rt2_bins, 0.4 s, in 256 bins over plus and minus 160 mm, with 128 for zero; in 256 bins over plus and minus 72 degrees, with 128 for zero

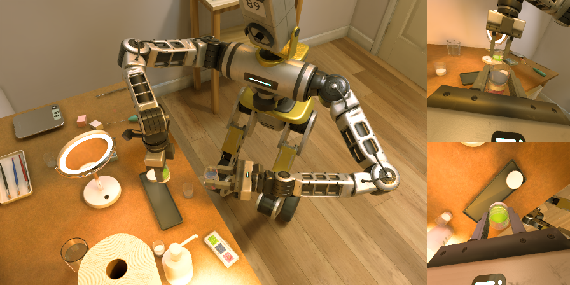R 503 -136 861, 0 0 -100, -91 -41 0, 39. L 451 0 866, 35 -94 0, -94 -35 0, 40. Base. Camera 992 304 1706, -59 -32 -75, -48 88 0

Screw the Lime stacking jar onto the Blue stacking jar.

0 122 144 152 128 128 155 186 128 128 128 128 128 128 254 128 128 128
